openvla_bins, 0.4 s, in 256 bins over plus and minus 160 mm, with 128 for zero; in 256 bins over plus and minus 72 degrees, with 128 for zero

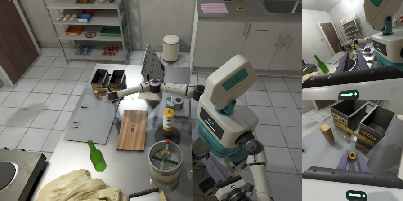R -312 -19 1668, -23 4 97, 93 -28 23, 31. L 261 269 954, -40 -60 69, 91 -18 37, 32. Base. Camera 1210, -3 -69 -72

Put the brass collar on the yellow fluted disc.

127 90 85 128 119 119 1 128 128 128 128 128 128 63 128 128 128
